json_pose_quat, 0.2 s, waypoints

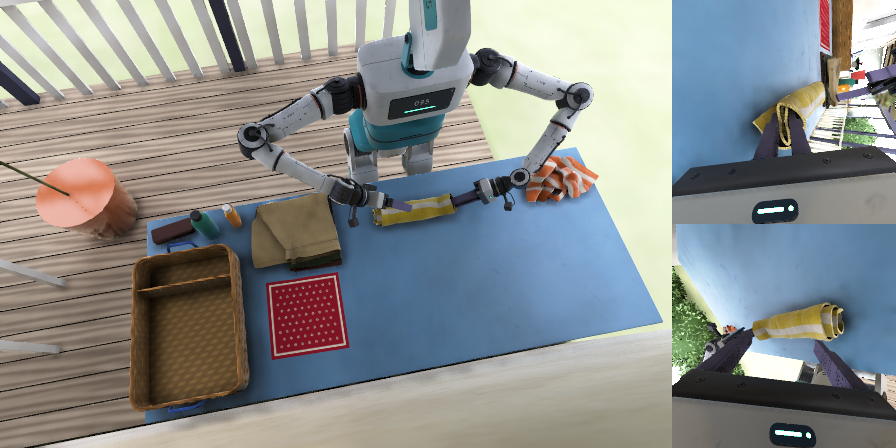R 367 -125 136, 0 69 -72, -56 -60 -57, 115. L 371 91 33, -4 -86 -50, -3 -50 87, 17. Base. Camera 850 -400 1296, -37 6 -93, 22 98 -3
{"right": {"position": [0.367, -0.125, 0.136], "rotation": [0.356, -0.888, 0.269, 0.110], "gripper": 0.115}, "left": {"position": [0.371, 0.091, 0.033], "rotation": [0.499, 0.866, -0.023, -0.012], "gripper": 0.017}, "base": [0.000, 0.000, 0.000]}

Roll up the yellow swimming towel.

{"right": {"position": [0.369, -0.111, 0.134], "rotation": [0.347, -0.935, 0.071, 0.020]}, "left": {"position": [0.371, 0.091, 0.032], "rotation": [0.504, 0.863, -0.025, -0.014], "gripper": 0.014}}
